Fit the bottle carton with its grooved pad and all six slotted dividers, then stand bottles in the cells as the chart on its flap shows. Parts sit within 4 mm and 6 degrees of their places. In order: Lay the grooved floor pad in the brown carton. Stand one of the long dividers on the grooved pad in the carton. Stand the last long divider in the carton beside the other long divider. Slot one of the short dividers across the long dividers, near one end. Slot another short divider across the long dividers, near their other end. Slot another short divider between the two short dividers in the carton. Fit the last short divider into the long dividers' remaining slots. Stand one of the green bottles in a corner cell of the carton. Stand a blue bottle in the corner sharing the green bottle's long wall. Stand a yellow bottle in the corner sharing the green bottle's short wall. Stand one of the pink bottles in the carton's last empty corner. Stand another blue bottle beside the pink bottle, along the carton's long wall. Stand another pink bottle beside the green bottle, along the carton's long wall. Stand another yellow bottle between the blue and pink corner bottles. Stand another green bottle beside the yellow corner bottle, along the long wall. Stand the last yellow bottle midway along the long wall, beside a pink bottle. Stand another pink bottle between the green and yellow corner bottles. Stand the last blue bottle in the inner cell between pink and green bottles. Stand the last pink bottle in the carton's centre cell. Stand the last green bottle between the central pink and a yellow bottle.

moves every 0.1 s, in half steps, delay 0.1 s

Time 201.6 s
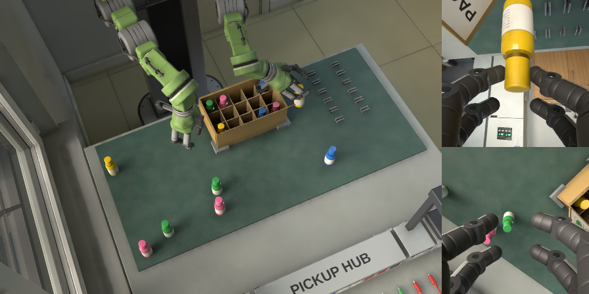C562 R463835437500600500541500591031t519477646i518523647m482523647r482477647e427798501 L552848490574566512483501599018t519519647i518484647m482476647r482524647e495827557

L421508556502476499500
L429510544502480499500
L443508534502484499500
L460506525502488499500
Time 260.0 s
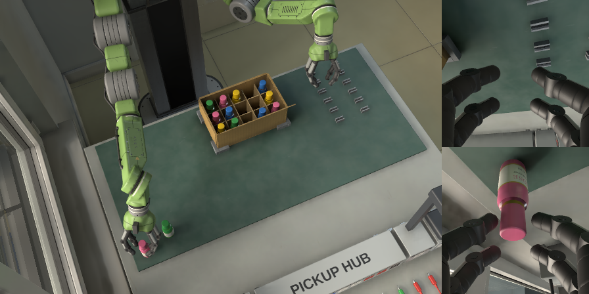C562 R423885367494587451599500487031t519476647i518524647m482523647r482476647e414818474 L574872510505592460599500514029t518523646i518477647m482476647r482524647e510843574

hold
R500498504
hold
hold
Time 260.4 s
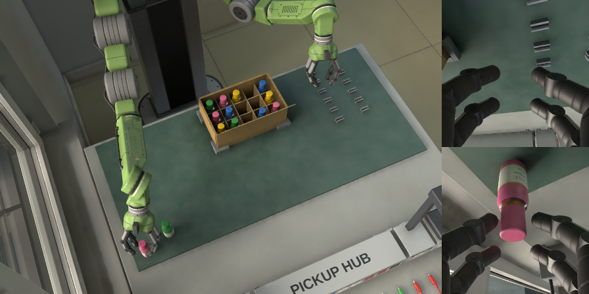C562 R423885367494587450599500487031t519476647i518524647m482523647r482476647e414818474 L574872510505592460599500514029t518523646i518477647m482476647r482524647e510843574

Rt500506500i500492500
hold
Ri500492500
hold
Rt499503499i500493499
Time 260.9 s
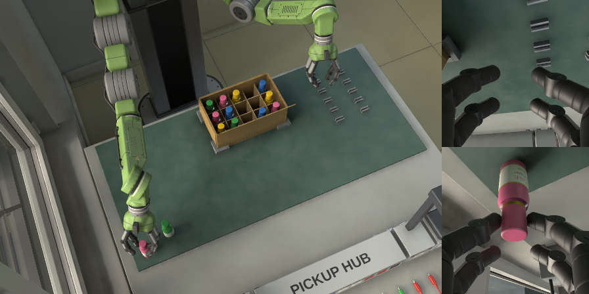C562 R423885367494587450599500487021t519481647i518518647m482523647r482476647e414818474 L574872510505592460599500514029t518523646i518477647m482476647r482524647e510843574

Rt499505499i500491498
Rt499507498i500489497
Rt500508497i500489495
Rt501510496i500489496
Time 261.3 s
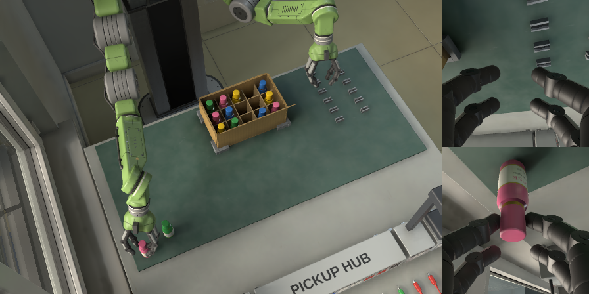C562 R423885367494587450599500487019t518480647i518516648m482523647r482476647e414818474 L574872510505592460599500514029t518523646i518477647m482476647r482524647e510843574

Rt501511496
hold
hold
R499486503
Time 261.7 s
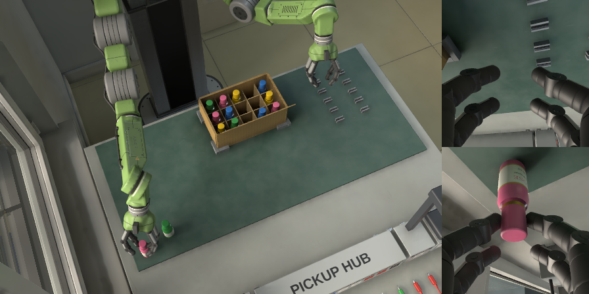C562 R423885367494587450599500487019t519482647i518516648m482523647r482476647e414818474 L574872510505592460599500514029t518523646i518477647m482476647r482524647e510843574

R499472503
R499450503500494500500
R499434507500488500500
R502430521500482500500
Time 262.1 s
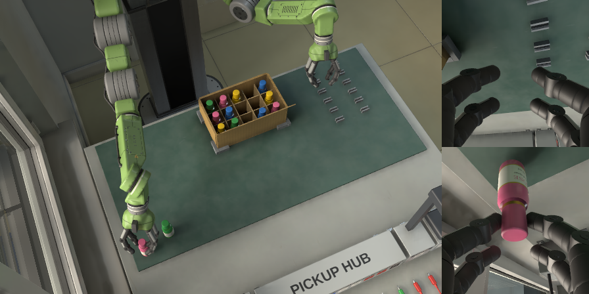C562 R423879367495587450599500489019t519482647i518517648m482523647r482476647e413819475 L574872510505592460599500514029t518523646i518477647m482476647r482524647e510843574

R509438539500478500500
R518450566500472500500
R525458589500468500500 L499498503
R529468598500468500500
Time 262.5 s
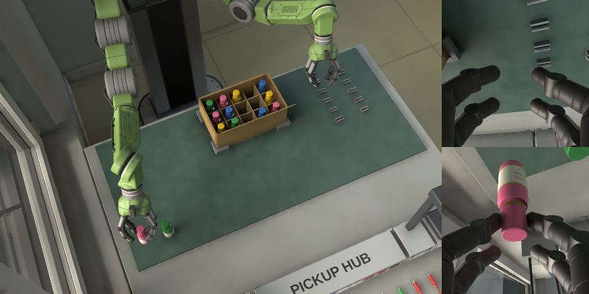C562 R426866375503586450600500506019t519482647i518517648m482523647r482476647e411827482 L574872510505592460599500514029t518523646i518477647m482476647r482524647e510843574

R531472599500470500500
R536478600502470499500
R540480598502472499500
R545480596503474501500
